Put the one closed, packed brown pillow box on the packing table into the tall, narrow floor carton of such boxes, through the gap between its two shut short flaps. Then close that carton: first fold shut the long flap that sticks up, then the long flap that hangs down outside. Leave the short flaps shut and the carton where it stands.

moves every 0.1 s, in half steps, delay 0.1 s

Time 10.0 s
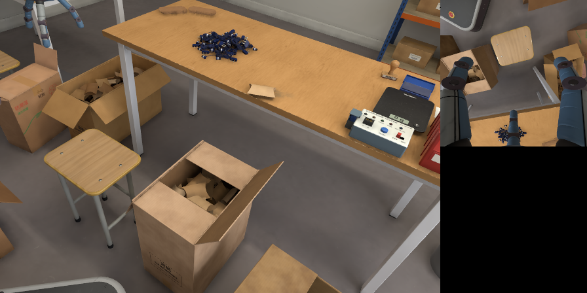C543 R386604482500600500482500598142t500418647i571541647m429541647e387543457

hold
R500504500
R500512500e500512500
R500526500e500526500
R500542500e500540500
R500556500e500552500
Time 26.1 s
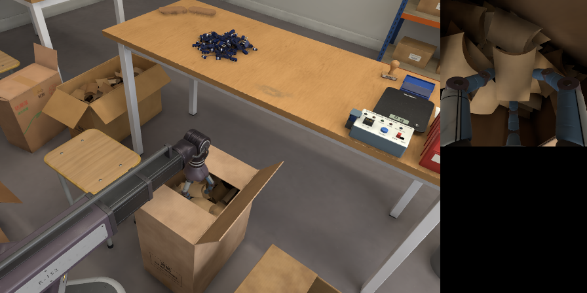C543 R494739451500600500557500582070t500457647i537522646m464521647e479678431

Rt500499500i501500500m499500500
Rt500498500i501501500m498501500
Rt500497500i502501500m497502500
Rt500497500i502501500m497502500
Rt500494500i506503500m493504500
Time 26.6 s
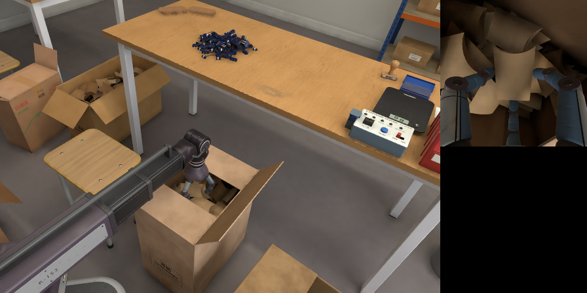C543 R494739451500600500557500582074t500454647i539523646m462522647e479678431

Ri505502500
hold
hold
hold
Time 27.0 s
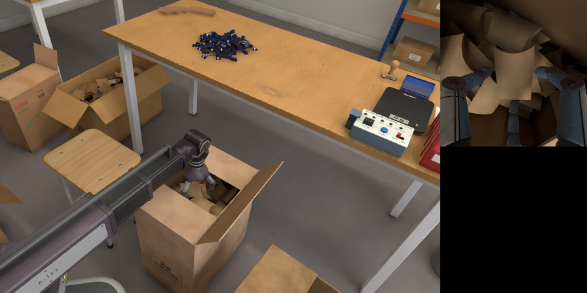C543 R494739451500600500557500582085t500449647i544525646m457525647e479678431

hold
R500498500
R500488500e502488500
R500470500e502470500
R500450500e502456500
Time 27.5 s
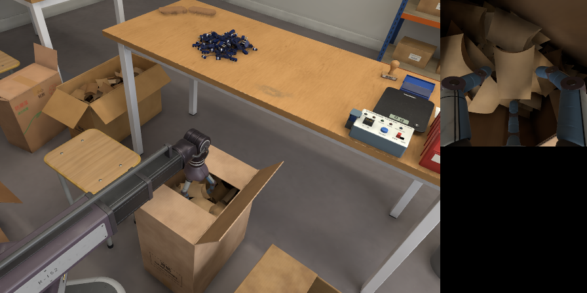C543 R494739451500600500557500582086t500449647i544525646m456525647e479678431

R500436500e502446500
R500432500e502444500
R500434500e502444500
R500442500e502444500
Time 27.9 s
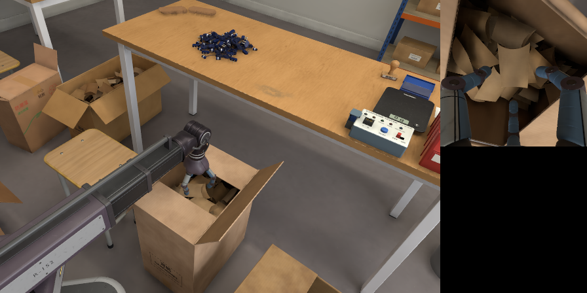C543 R494729451500600500557500582086t500449647i544525646m456525647e479669431

R500458500e502458500
hold
hold
hold
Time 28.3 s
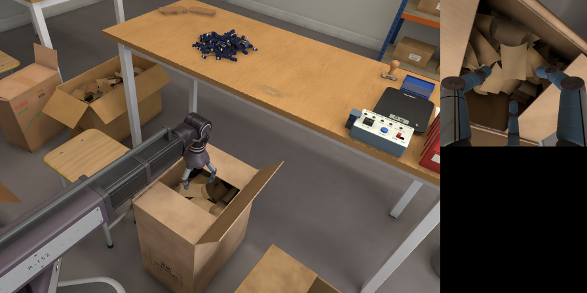C543 R494723451500600500557500582086t500449647i544525646m456525647e479661431

hold
R504500498508502494500
R508498498518504488500
R516494498528508481500
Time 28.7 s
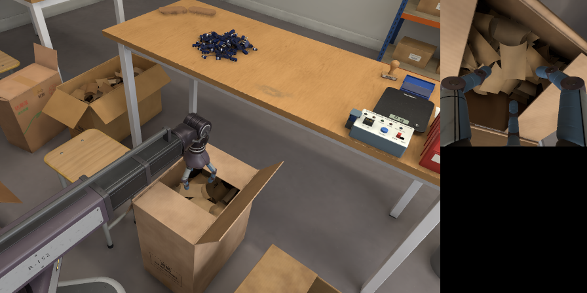C543 R494723451501600501557499582086t500449647i544525646m456525647e478661431

R522490502534512479500
R528484507538516479500
R532478513540516479500
R536472519540518481500
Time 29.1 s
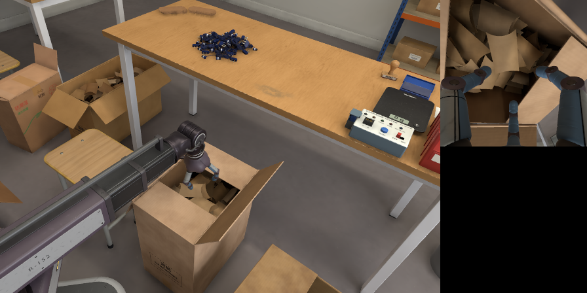C543 R498721452513597518561478576086t500449647i544525646m456525647e474661421

R540466521540520483500
R544462521540522485500
R548458517540522485500
R556452507542520487500
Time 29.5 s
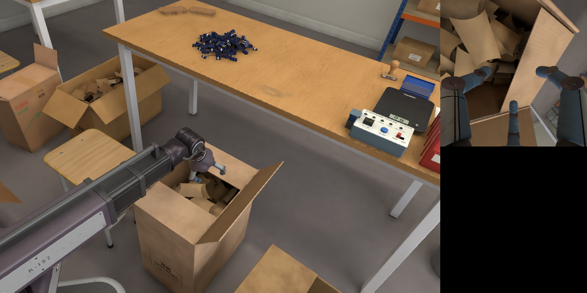C543 R506715456528587540566452558086t500449647i544525646m456525647e473661413

R566448497542520489500
R580446482542520491500
R589444472542520491500
R599442462544518491500
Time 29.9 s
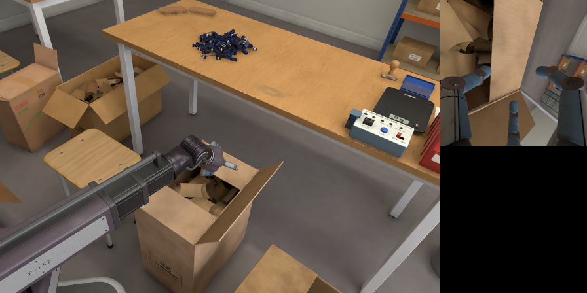C543 R518706456538573556568436536086t500449647i544525646m456525647e476661405

R605438456544516491500
R609438454542512489500
R609434456538508489500
R609432460536504485500
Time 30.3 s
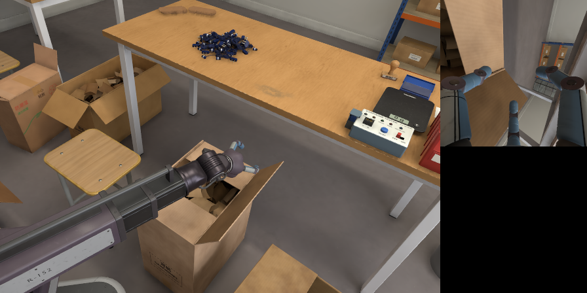C543 R534697450546557568567428515086t500449647i544526646m456525647e486661393

R609430462534502481500
R609436458528502479500
R611448450522502484500
R609474438
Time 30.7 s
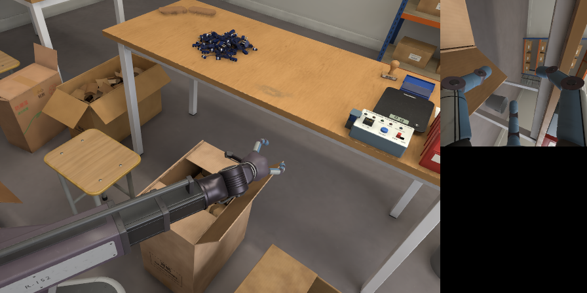C543 R555684442553537577559419498086t500449647i544526646m456525647e500661383

R601500430500500500500
R567536435484500510500
R525560449472500519500
R474570479468500521500
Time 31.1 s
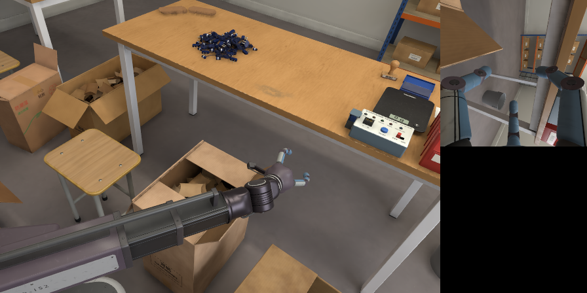C543 R571685431553538576560420499086t500449647i544526646m456525647e515661374

R436562505472500521500
R409546532480500514500
R399530548486500510500
R397518558
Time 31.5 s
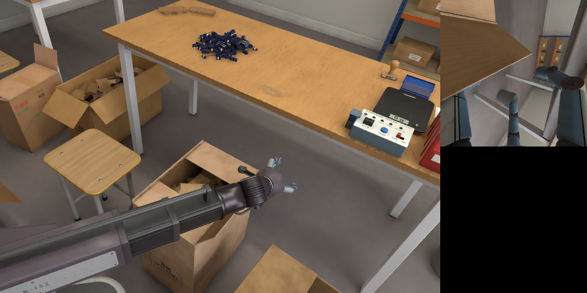C543 R560695432547554569568427511086t500449647i544526646m456525647e511661377

R399510560494500504500t500500499
R401512558494500504500
R401518554492500506500
R403530544486500510500
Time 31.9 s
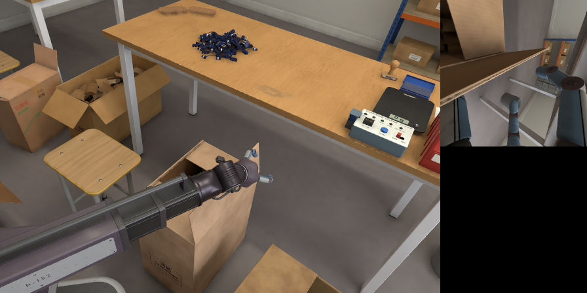C543 R543697442546559567570430514086t500449646i544525646m456525647e496661386

R407542532478500514500
R416550516472500519500
R424554504470500521500
R436550491470500521500t500499501
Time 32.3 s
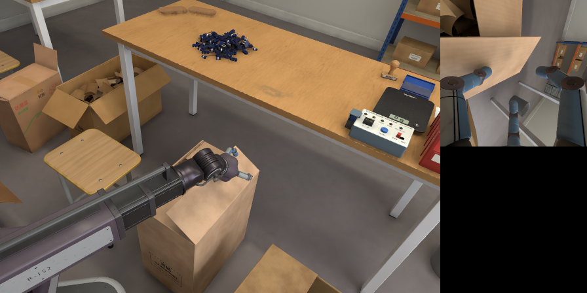C543 R527704447540570558576438522085t500450646i544525646m456525647e484661394

R444546483470500521500
R456540479474500519500t500498501
R466532479476500516500
R480520484
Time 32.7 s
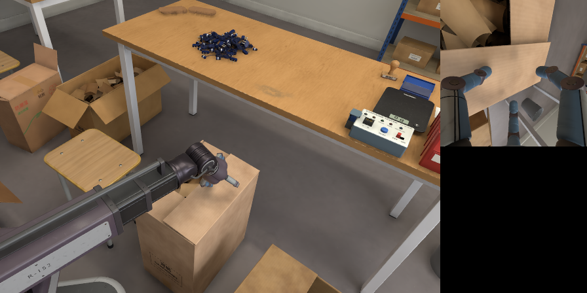C543 R517712444532583546582452531086t500449647i544525646m456525647e479661398

R492510492492500506500
R498504496
Rt500496500
Rt500494500
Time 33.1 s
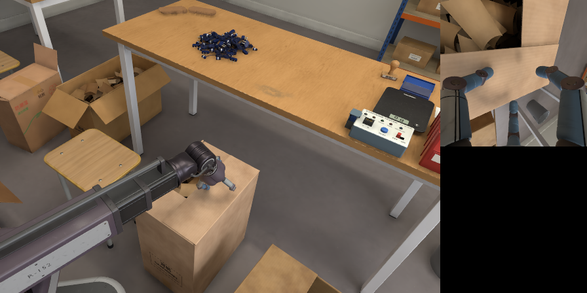C543 R515714442528587541584457533083t500453647i544526646m456525647e479661400

Rt500493500
Rt500492500
R498494498500500490500t500491500
R492486498502502480500t500491500
R484478494497506468500t500491500
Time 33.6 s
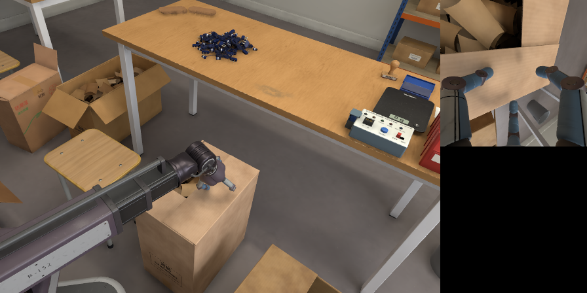C543 R515714442529587541584457533084t500452646i544526646m456525647e479661400

R478474492493510460500t500492500
R474472501485512458500
R472474515479512460500t500503500
R471476537475514464500t500505500
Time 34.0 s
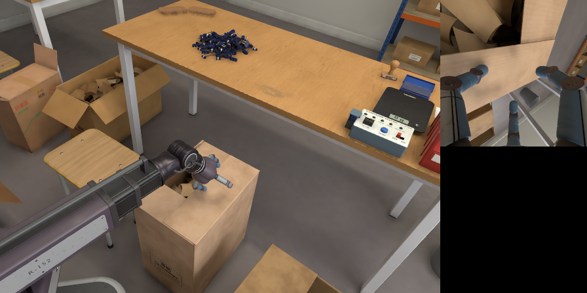C543 R513711441545581537577444531090t500443646i544526646m456525647e466661400

R467478557471514469500t500505500
R463484565466516477500
R459492565462516485500
R455500559458516495500
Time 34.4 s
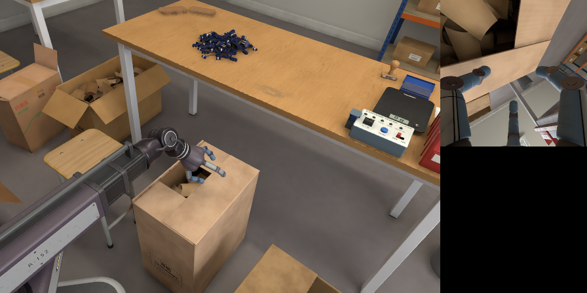C543 R508707447563575521566434535087t500448646i544526646m456525647e454661416

R451504555456516501500
R443506559456516507500
R435504567458516509500
R430504583466514511500
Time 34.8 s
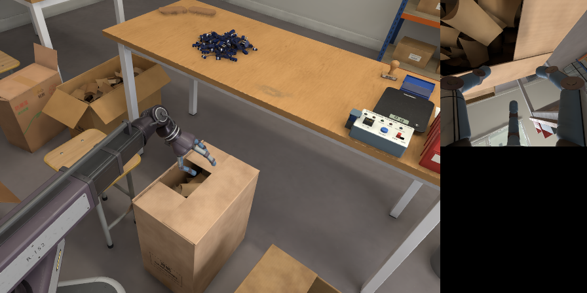C543 R500707456567574496568441544086t500448646i544526646m456525647e448661439

R426506597474510513500
R424512608484508516500
R422516610490506518500
R422520610494506520500
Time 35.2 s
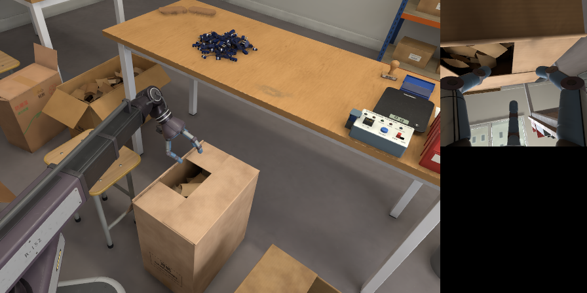C543 R486708473560576476575457549086t500448646i544525646m456525647e441661464

R422522610498504522500
R422526610502502524500
R422526608504502524500
R424526606506502524500
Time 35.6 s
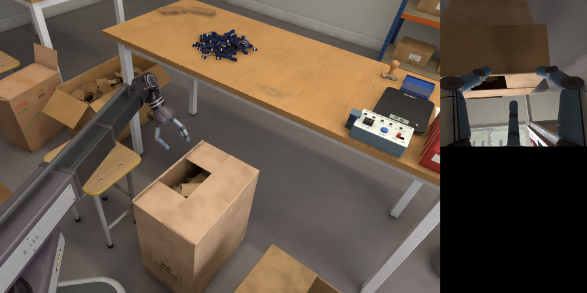C543 R473712492549582472581467548086t500448646i544526646m456525647e436661485

R426524601508502524500
R434522591508500522500
R446518577508500518500
R465512551506500512500
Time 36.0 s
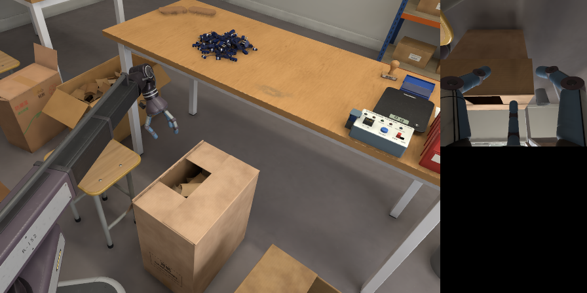C543 R461716508539589475585476546086t500448646i544526646m456525647e431661500

R483506526
hold
R498500500500500502500
hold
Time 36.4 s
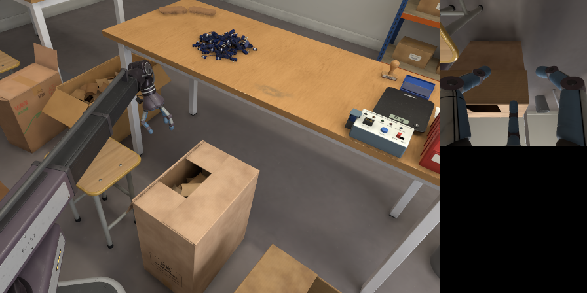C543 R455718516533592478587480545086t500448646i544526646m456525647e430661505

hold
Rt500494501i506503501m494503501
Rt500476499i522512499m478513499
Rt500457491i539522491m461523491
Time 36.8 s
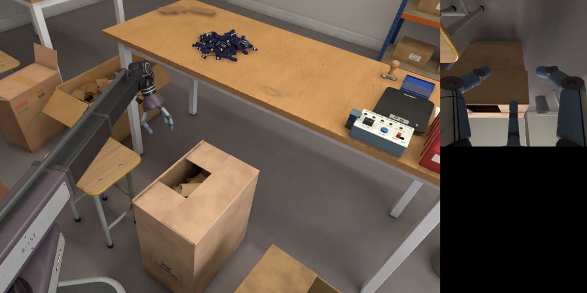C543 R455718516532592478587481545089t500447646i545526647m455526647e430661505

Rt500453482i541524484m457525482
Rt500466482i532519482m468519482
Rm483510487
Rt500489492
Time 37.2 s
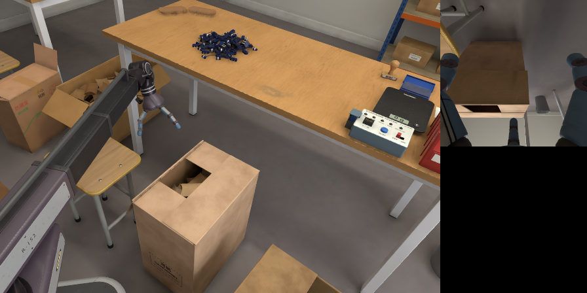C543 R455718516532592478587481545142t500402635i588550635m411551634e430661505

Rt500493494
Rt500498497
hold
R500504500
R500512500e500512500
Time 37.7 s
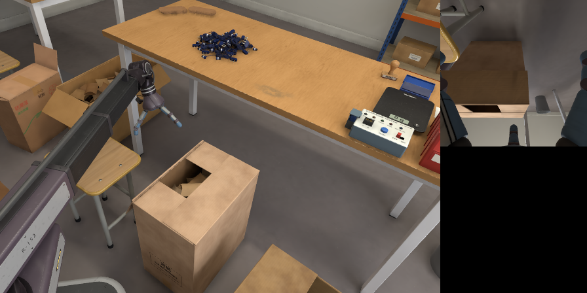C543 R455718516532592478587481545142t500391628i594554630m406555629e430661505

R500524500e500524500
R500536500e500536500
R500546500e500546500
R500558500e502552498
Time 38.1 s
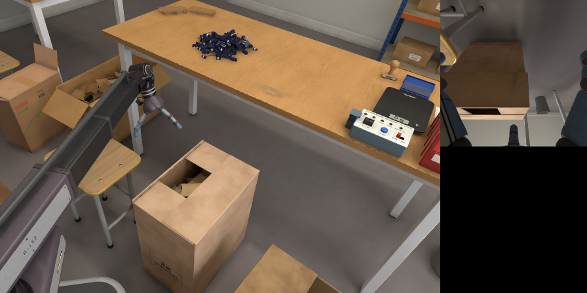C543 R455720516532592478587481545142t500391627i594554630m406555629e430664505

R500568500e506554496
R502568500e506556496
R502568500e504556496
R500566500e500556498
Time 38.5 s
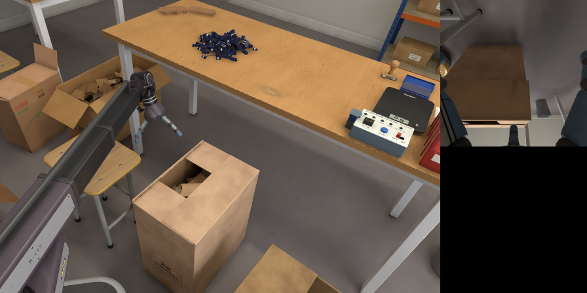C543 R455731516531593479587481545142t500391627i594554630m406555629e431674505

R500568500e500556498
R500566500e500556498
R500566500e500556498
R500566500e500556500
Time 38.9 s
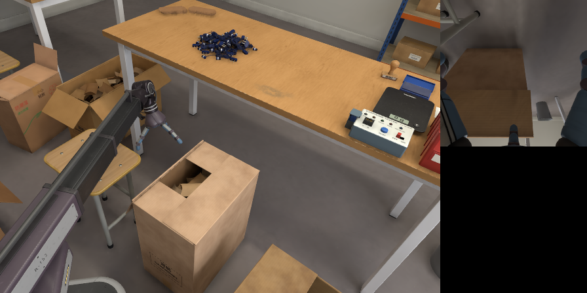C543 R455741516531593479587482545142t500391627i594554630m406555629e431684505

R500566500e500556500
R500564500e500556500
R500566500e500556498
R500564500e500556498
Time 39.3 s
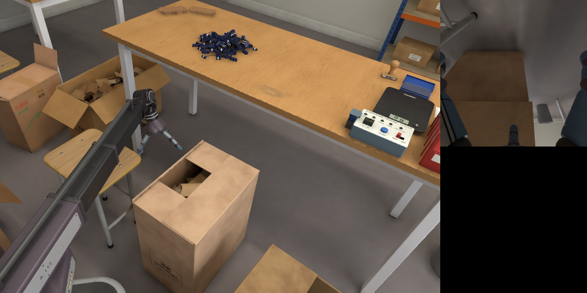C543 R455751516531593479587481545142t500391627i594554630m406555629e431694505

R500566500e500556498
R500564500e500556498
R500566500e500556498
R500566500e500556498
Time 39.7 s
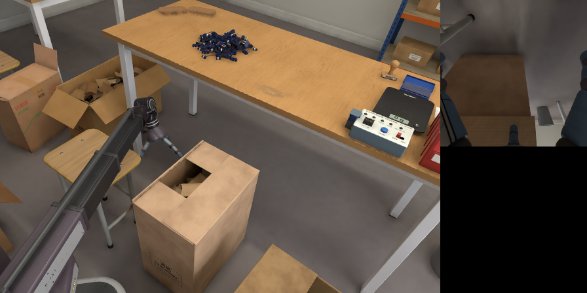C543 R455761516531593479587481545142t500391627i594554630m406555629e431704505

R500566500e500556498
R500562500e498556500
R500554500e494556502
R500542500e494544502
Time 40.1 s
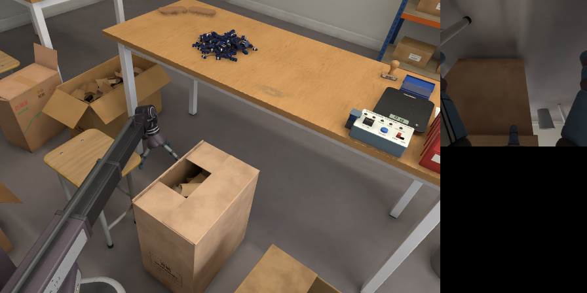C543 R455771516531593479587481545142t500391627i594554630m406555629e431714505

R500526500e496528502
hold
hold
hold
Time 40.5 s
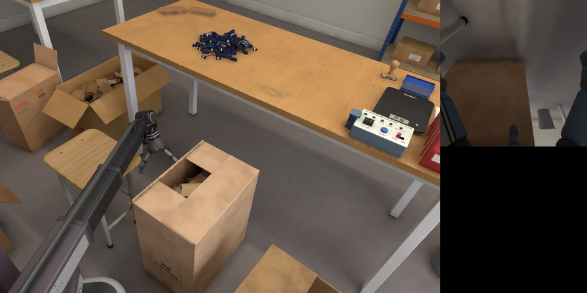C543 R455777516532592478587481545142t500391627i594554630m406555629e430720506

R520500486
R539500471
R557500461
R557500461
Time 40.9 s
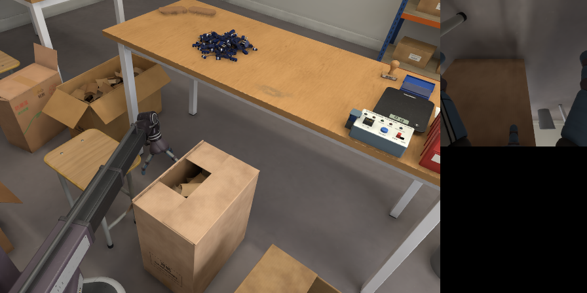C543 R459777513532592478587481545142t500391627i594554630m406555629e432720504

R547498467500500498500
R534496475498500496500
R520494486496500494500
R510492494494500492500
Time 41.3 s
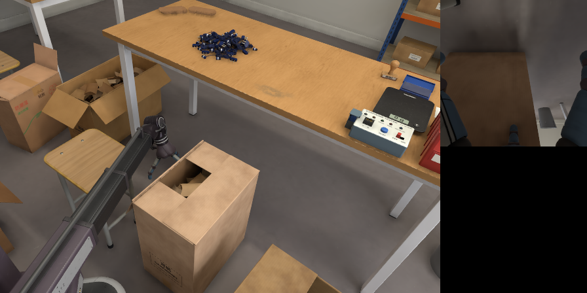C543 R466776508533592477587480545142t500391627i594554630m406555629e439720498

R504490500494500492500
R498490502494500492500
R496488504494500490500
R490488506494500490500m496503496
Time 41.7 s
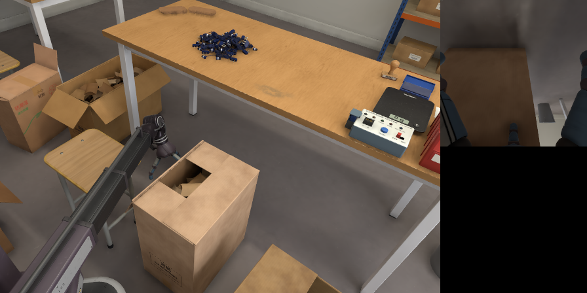C543 R467775508537589474586478546142t500391627i594554630m408553632e438720499

R486486510494500490500
R484486510494500490500m493504493
R480486512494500490500m492504492
R480486512494500490500m492505492
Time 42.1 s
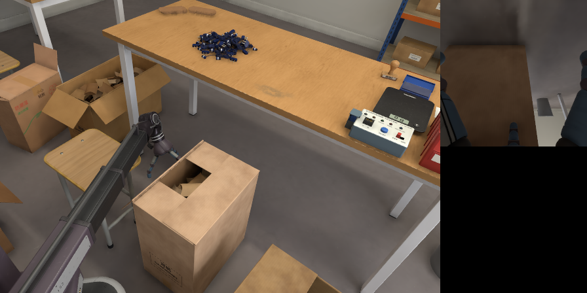C543 R464773509542586472585475547142t500391627i594554630m408553632e434720502

R480484514492500490500m492504492
R480482514492500488500m494503493
R478480514492500486500
R480480514492500486500m498501497
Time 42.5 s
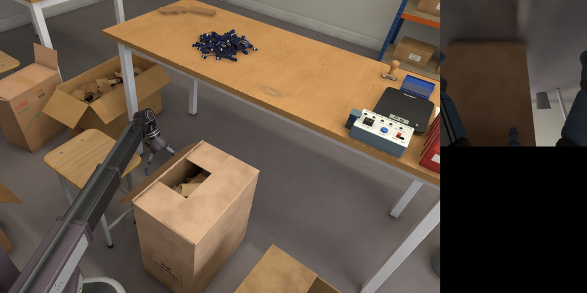C543 R461770512547582468583471548142t500391627i594554630m402556626e428720507

R482478512490500486500m498502497
R484476510490500486500
R484472508488500484500
R488472508490500484500
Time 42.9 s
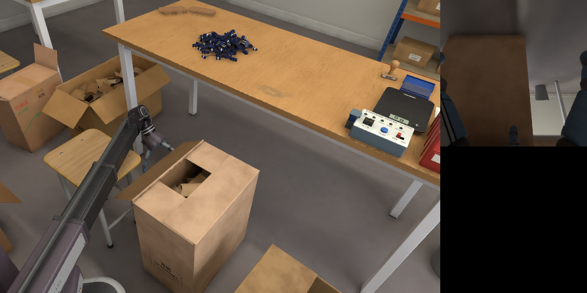C543 R458767514554576463580467550142t500391627i594554630m404556628e422720511

R492480506492500488500
hold
hold
hold
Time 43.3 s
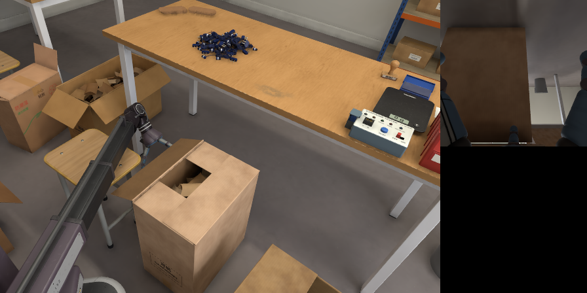C543 R457763514558571460578465551142t500391627i594554630m404556628e418720514

R500498500m497501496
R500492500e500492500
R500480500m498501497e500480500
R500462500m498501498e500464500
R500446500m496502497e498452502
R500432500m496503496e496444502
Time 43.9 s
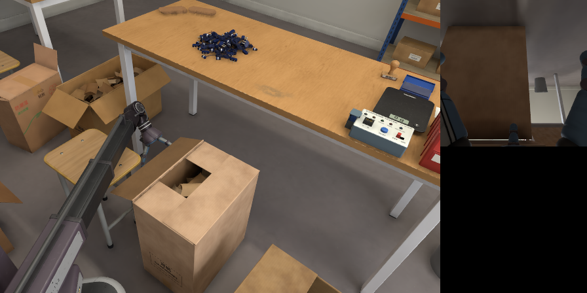C543 R457761514558570460578465551142t500391627i594554630m407553631e418717515

R500430500m497502497e494444504
R500430500e496444502
R500436500m498501498e498444500
R500436500e500444500
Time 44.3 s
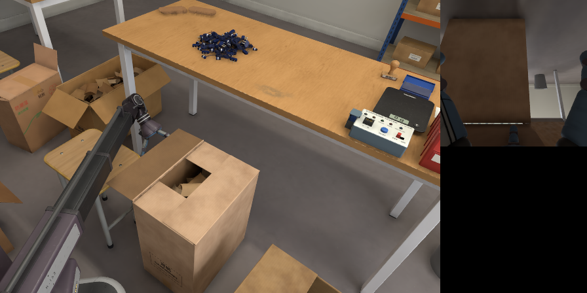C543 R457751515559569459578464552142t500391627i594554630m404555628e417707515

R500438500e500444500
R500436500e498444500
R500436498e500444500
R500436498e500444500
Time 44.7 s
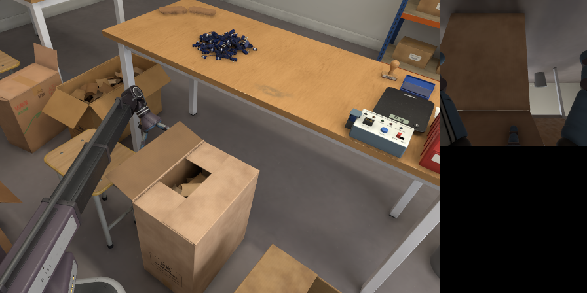C543 R457740515559569459578464552142t500391627i594554630m404555628e417697515

R500442500e502444498
R500454500e504448498
R500470500e504466498
hold
